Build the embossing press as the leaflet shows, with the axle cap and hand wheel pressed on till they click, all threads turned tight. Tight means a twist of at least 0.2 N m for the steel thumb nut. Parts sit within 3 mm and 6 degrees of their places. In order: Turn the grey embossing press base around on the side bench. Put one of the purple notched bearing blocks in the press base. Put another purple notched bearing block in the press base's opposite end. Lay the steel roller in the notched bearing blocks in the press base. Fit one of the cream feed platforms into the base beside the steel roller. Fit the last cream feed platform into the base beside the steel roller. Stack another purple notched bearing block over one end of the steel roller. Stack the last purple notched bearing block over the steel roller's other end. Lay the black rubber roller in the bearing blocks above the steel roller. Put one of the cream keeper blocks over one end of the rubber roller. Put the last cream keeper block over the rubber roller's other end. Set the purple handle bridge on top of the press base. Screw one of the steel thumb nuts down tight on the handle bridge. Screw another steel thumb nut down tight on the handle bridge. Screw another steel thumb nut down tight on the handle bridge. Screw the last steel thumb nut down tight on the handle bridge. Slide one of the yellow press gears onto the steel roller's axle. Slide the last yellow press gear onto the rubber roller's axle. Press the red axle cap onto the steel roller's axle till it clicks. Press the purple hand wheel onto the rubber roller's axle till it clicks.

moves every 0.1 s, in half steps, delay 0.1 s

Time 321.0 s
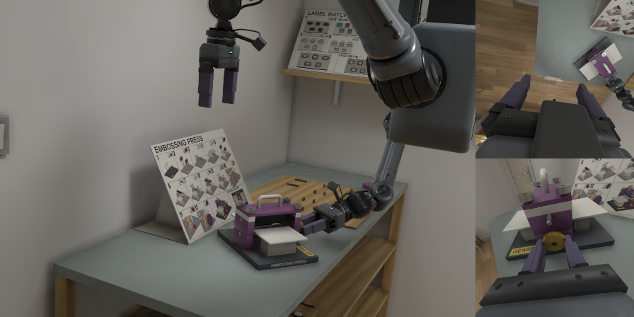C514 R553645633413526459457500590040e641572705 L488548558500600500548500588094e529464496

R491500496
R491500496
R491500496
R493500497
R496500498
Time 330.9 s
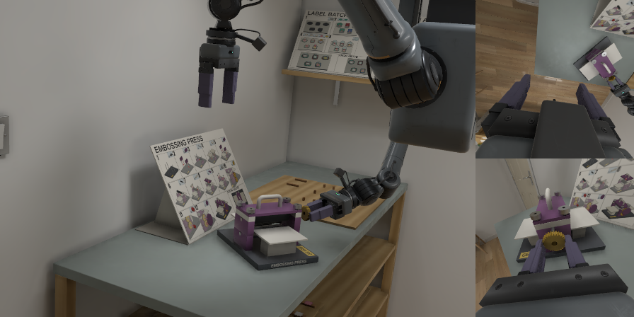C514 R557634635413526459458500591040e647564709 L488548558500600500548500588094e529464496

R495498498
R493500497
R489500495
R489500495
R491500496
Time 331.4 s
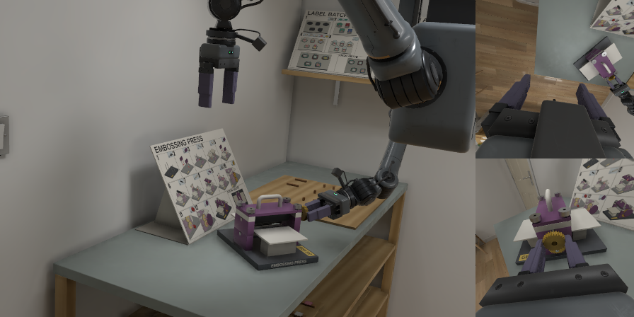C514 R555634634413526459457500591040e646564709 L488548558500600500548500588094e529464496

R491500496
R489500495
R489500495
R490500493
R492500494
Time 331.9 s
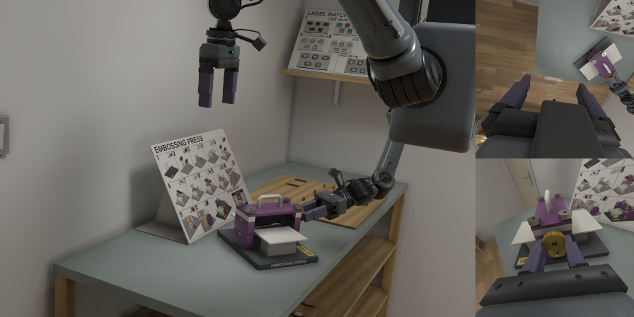C514 R552634633413526459458500591040e644566708 L488548558500600500548500588094e529464496

R491500496
R489500495
R485500493
R496500498
hold
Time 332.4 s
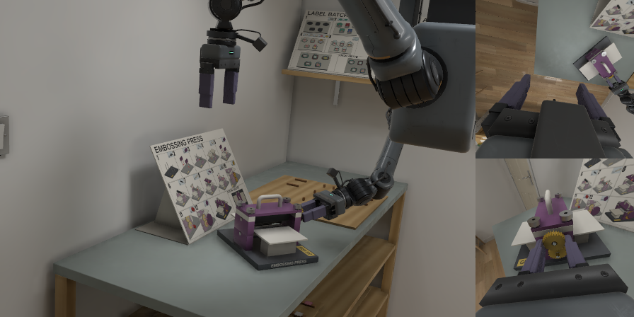C514 R552634633413526459457501591040e643566708 L489548559500600500548500588094e529464496

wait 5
R496500498
R498500499
R498498499
hold
R496498498
R493498497
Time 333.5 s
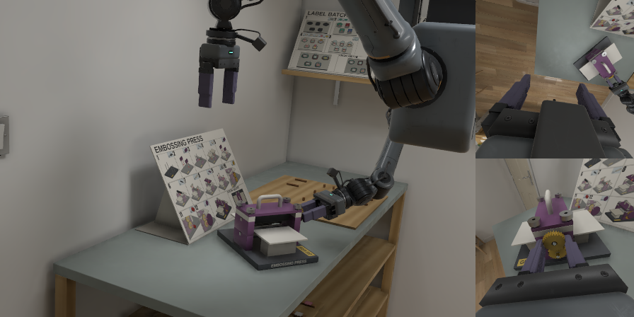C514 R552634633413526459458500591040e643566708 L488548558500600500548500588094e529464496

R487498494
R484498493
R480498491
R496498498
hold
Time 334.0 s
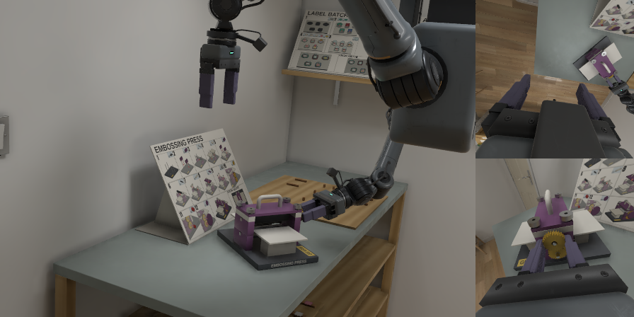C514 R552634633413527459458500591040e643566708 L489548559500600500548500588094e529464496

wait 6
R498498499
R497498501
R497500501
R494500499
R488500497
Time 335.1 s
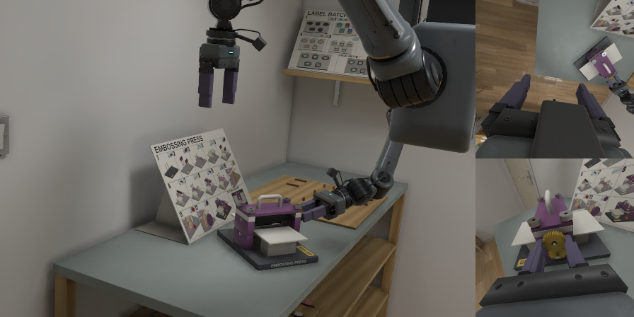C514 R552634633413526459457500590040e643566708 L488548558500600500548500588094e529464496

R485500493
R482500492
R496500498
hold
hold
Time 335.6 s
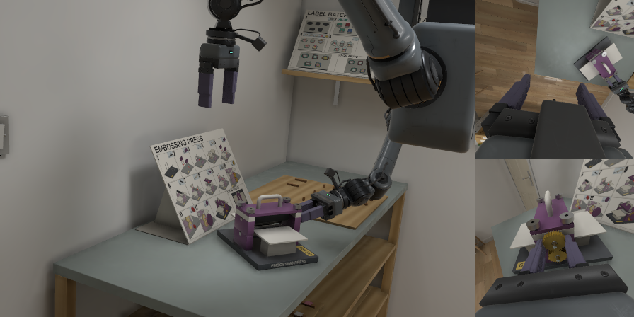C514 R550634632413526459457500591040e642567708 L488548558500600500548500588094e529464496

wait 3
R499498502
hold
R501498503
R504498502
R503498499
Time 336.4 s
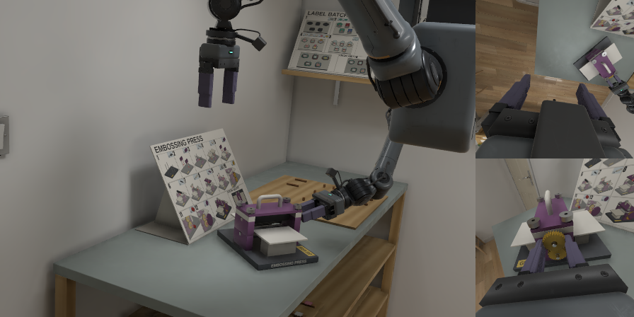C514 R551634632413526459457501590040e643566708 L488548558500600500548500588094e529464496

R502500496
R498500495
R495498496
R491498496
R490498493
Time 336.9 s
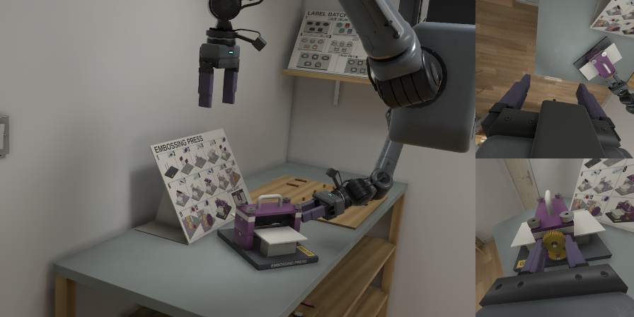C514 R551634632413526459458500591040e643567708 L488548558500600500548500588094e529464496

R492500494
hold
R496498498500500500510
hold
hold
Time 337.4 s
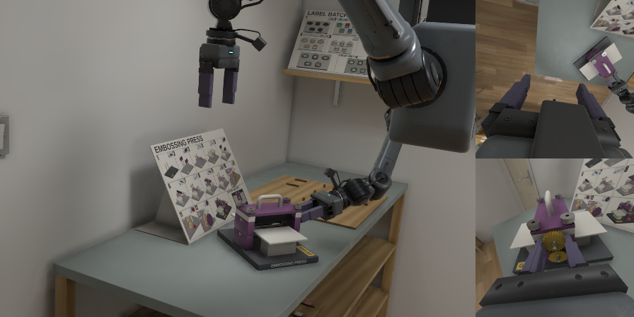C514 R550634631413527459458500591040e642567707 L488548558500600500548500588094e529464496

hold
R501502498
hold
hold
hold
R524498515
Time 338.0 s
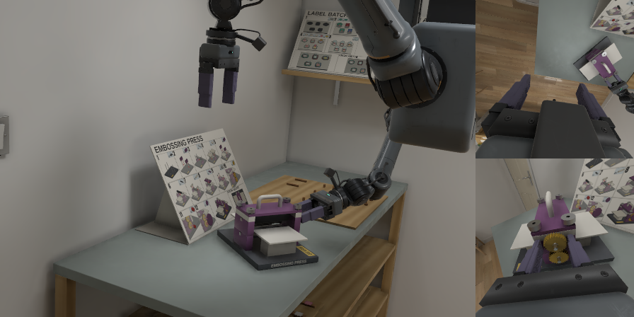C514 R549634631413526459458500591050e642567707 L488548558500600500548500588094e529464496

R546496534500500496500
R560498562500500485500
R560502586501500474500
R562506600502502466500
R564508607502502461500
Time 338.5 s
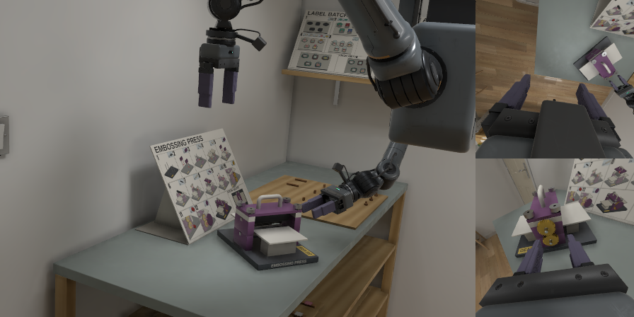C514 R561634644416536459458505591050e654555712 L488548558500600500548500588094e529464496

R565508610503502460500
R564508612505502460486
R566506613505504460500
R566506613505504460500
R566506613505504460500
